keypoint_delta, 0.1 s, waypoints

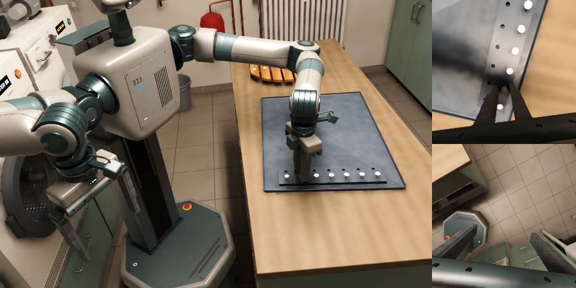R -290 549 461, 0 100 0, -56 0 -83, 128. L 175 755 794, -1 100 1, 31 1 -95, 28. Base. Camera 791, -7 60 79, 99 12 0

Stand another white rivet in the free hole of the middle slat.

R500500500500500500500500500 L499504501504501498503501498 B500500500
